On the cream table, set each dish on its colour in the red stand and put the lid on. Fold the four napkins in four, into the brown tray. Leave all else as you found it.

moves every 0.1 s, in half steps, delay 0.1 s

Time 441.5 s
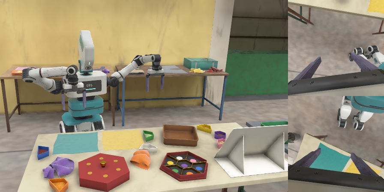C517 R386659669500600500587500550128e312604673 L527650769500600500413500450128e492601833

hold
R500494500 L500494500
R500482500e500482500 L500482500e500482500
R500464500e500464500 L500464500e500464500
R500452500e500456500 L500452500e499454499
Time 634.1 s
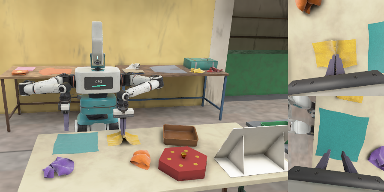C517 R384678628500600500523500403046e314622653 L473689639500600500403500477004e527612690

L500494500
hold
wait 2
L500494500
L500486500
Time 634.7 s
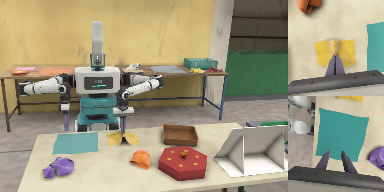C517 R384678628500600500523500403046e314622653 L473689639500600500403500477004e527611690

L500472500
L500462500
L499454499
L500452500e496472504
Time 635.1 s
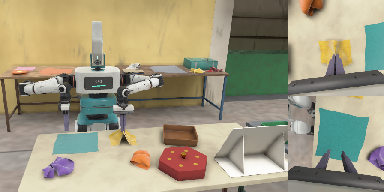C517 R384678628500600500523500403046e314622653 L473682639500600500403500477004e527608691

L500452500
L503452500
L508452500501502501500
L517452503
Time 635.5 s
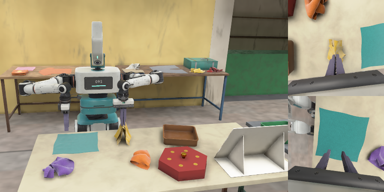C517 R384678628500600500523500403046e314622653 L473671639500600500403500478003e527603692

L528452507500502500500
L537452507500504500500
L542454507500506500500
L546460509500506500500
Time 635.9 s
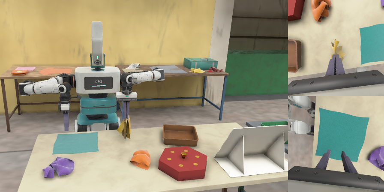C517 R384678628500600500523500403046e314622653 L480660640499600500402499480003e530600697

L552470512500506500500e520488530
L556480513501508499500
L562488514501508499500
L563494512500508500500
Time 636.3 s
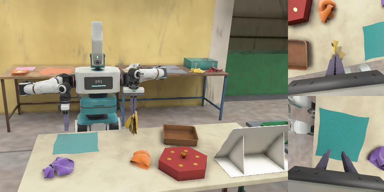C517 R384678628500600500523500403046e314622653 L491654643499600500401500486003e536600704

L563496515500508500500
L563496515500506500500
L560496515501506499500
L555496512500506497500
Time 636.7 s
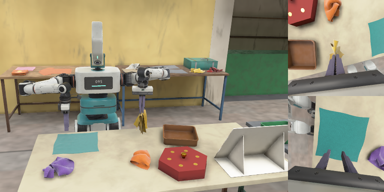C517 R384678628500600500523500403046e314622653 L505653646499600500400499491003e541602712

L541496509499506499500
L525496507
L511498503
L503500500501500499500
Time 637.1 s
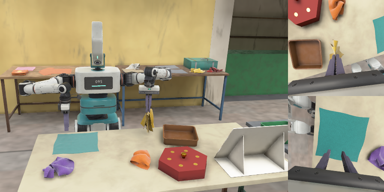C517 R384678628500600500523500403046e314622653 L513653648499600500400499494003e543604715

hold
hold
hold
hold
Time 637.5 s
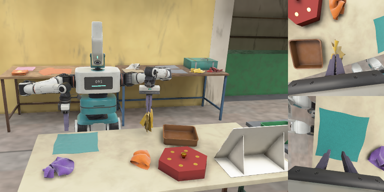C517 R384678628500600500523500403046e314622653 L513653648500600500400500494003e543603714

L500500500
hold
hold
hold
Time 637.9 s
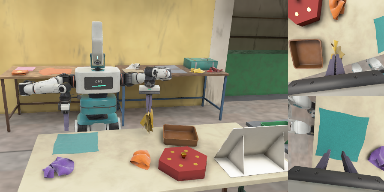C517 R384678628500600500523500403046e314622653 L513653648500600500400500494003e543603714

hold
hold
hold
hold
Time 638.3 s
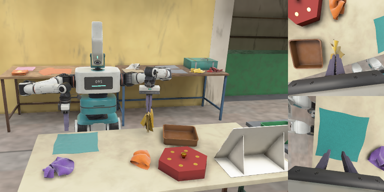C517 R384678628500600500523500403046e314622653 L513653648500600500400500494003e543603714

hold
hold
hold
hold
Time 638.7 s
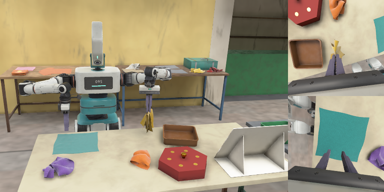C517 R384678628500600500523500403046e314622653 L513653648500600500400500494003e543603714

hold
hold
L504504502
L508508503500502500500
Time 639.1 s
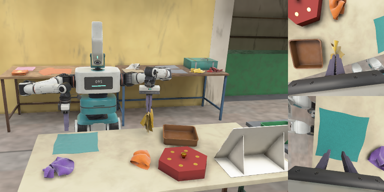C517 R384678628500600500523500403046e314622653 L513653648500600500400500494003e543604715

L517514506e507502513
L524520508500504500500
L526522511
L528524512500504500500
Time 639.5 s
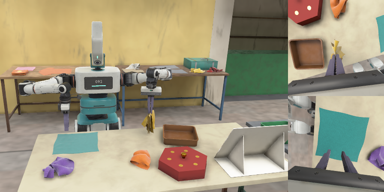C517 R384678628500600500523500403046e314622653 L517656649500600500400500497003e545605718

L529524511500504500500
L528524510500504500500
L528524510500504500500
L529526511500504500500
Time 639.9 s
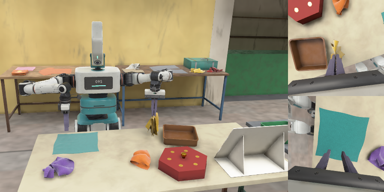C517 R384678628500600500523500403046e314622653 L523661652500600500400500500003e547609722

L529526511499504499500
L528524510499504499500
L529522508500504500500
L531520504
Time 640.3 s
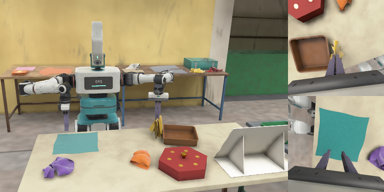C517 R384678628500600500523500403046e314622653 L530667654500600500400500503003e549612727

L534518501
L535518500
L534520498
L534518498
